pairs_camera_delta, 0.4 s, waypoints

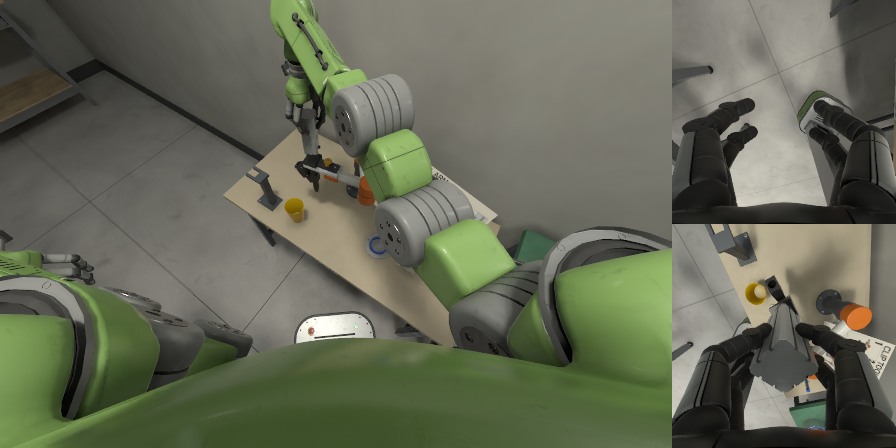R -82 -297 670, 0 46 89, 77 -57 29, 24, tips 19 -20 146, 18 20 146, -18 20 146, -18 -20 146. L -632 141 528, 0 45 89, 85 -46 24, 65, tips 18 40 146, 18 -40 146, -18 -40 146, -18 40 146. Base. Camera 1655, 0 -45 -89

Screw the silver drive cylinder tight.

R: position x=+0 y=+0 z=-1 rotation rx=+0.3 ry=+19.1 rz=+37.1 grip=-15 thumb thumb_x=-1 thumb_y=+24 thumb_z=-11 index index_x=+0 index_y=-35 index_z=-18 middle middle_x=+0 middle_y=-34 middle_z=-17 ring ring_x=+0 ring_y=+34 ring_z=-17 | L: position x=+0 y=+0 z=+0 grip=+1 thumb thumb_x=+0 thumb_y=+0 thumb_z=+0 index index_x=+0 index_y=+0 index_z=+0 middle middle_x=+0 middle_y=-1 middle_z=+0 ring ring_x=+0 ring_y=+1 ring_z=+0 | base forward=+0 left=+0 turn_left=+0.0
